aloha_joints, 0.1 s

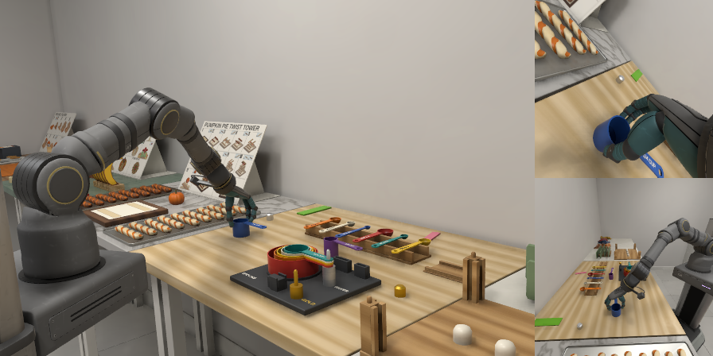R joints 20 61 29 69 -73 34 70, 669 -56 42, 0 -1 -100, 90 -44 0, 48, tips 13 9 105, 18 69 105, 3 68 105. Torso joints 595. Base. Camera -657 -732 444, 90 40 -19, 39 -92 -6
[0.342, 1.073, 0.506, 1.204, -1.282, 0.597, 1.226, 0.59, 0.013, 0.009, 0.105, 0.018, 0.069, 0.105, 0.003, 0.068, 0.105, 0.595, 0.000, 0.000, 0.000]

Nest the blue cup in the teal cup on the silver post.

[0.342, 1.073, 0.506, 1.204, -1.282, 0.597, 1.225, 0.49, 0.013, 0.011, 0.105, 0.018, 0.064, 0.105, 0.003, 0.065, 0.105, 0.595, 0.000, 0.000, 0.000]
